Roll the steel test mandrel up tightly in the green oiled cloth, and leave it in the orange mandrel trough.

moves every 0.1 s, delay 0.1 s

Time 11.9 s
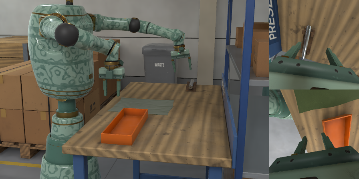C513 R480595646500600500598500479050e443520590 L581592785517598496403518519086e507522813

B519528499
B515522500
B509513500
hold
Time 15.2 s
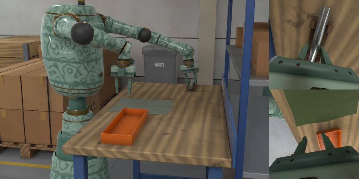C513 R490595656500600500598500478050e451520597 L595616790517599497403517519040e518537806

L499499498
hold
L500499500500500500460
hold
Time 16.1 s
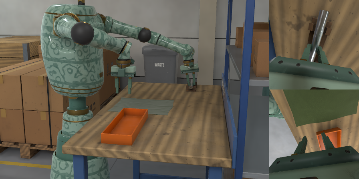C513 R490595656500600500598500478050e451520597 L595615790517599497403517519024e518537806

L489464488e498473524
L477467478499500501500e496474526
L467478469e496480522
L461490464500501502500e497487514
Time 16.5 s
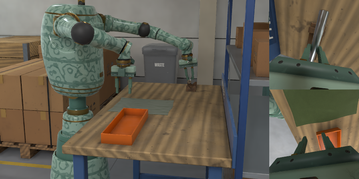C513 R490595656500600500598500478050e451520597 L590604785516599497403516519024e517528815

L458496461500501503500e499491506
L459497461e501492501
L459497460500500502500e502493497
L458497460500501502500e505494491
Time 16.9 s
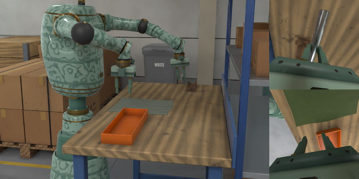C513 R490595656500600500598500478050e451521597 L571603768513599498403513520024e516523819

L458496460500501502500
L458496460500501502500
L458497460500501503500
L458497460
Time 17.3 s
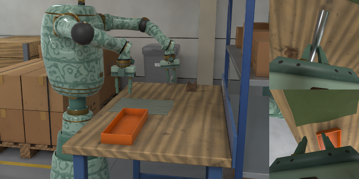C513 R490595656500600500598500478050e451520598 L553603752510600499403510521024e519521813

L458497461500500502500
L458497461500500503500
L458497461
L458497461500501502500e506497465
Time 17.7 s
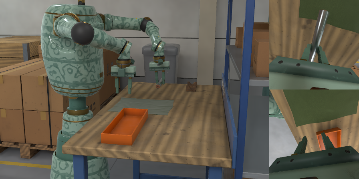C513 R490595656500600500598500478050e451520598 L535603735506600499402506520024e522521801

L458497462500501503500e505496462
L459497462
L460497463500500502500
L462497465500501502500
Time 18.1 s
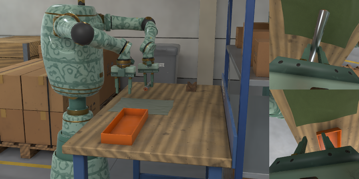C513 R490595656500600500598500478050e451521597 L518603719503600500402503521024e523520784

L471497474500501502500
L481497484
L492497493499500501500
L497498498
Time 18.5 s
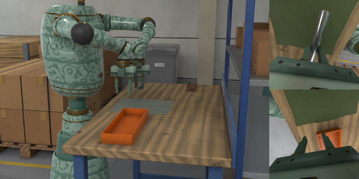C513 R490595655500600500598500478050e451521597 L507603710501600501402500522024e523521775

hold
hold
hold
B496495500
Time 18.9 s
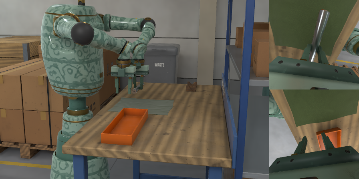C513 R490595656500600500598500478050e451521597 L507603709500600500402500522024e523521775

B490487500
B484479500
B480474500
B478472500
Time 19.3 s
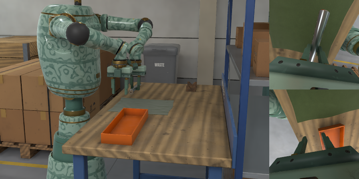C513 R482595649500600500598500478050e444521591 L499603703500600500402500522024e515521769

B480474500
B485479500
B491488500
hold
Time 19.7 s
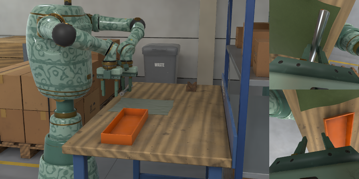C513 R474595642500600500598500478050e435521584 L490603696500600500402500522024e507521762

hold
L501497502
hold
hold
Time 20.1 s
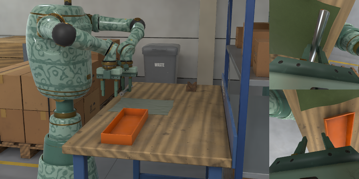C513 R474595642500600500598500478050e435521584 L491603696500600500402500522024e507521762

hold
hold
L500509501
L499520500
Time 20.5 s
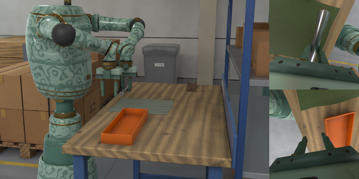C513 R474595642500600500598500478050e435521584 L491605696500600500402500522024e506522762

L499526499
L500526500
L500523501
L500518501
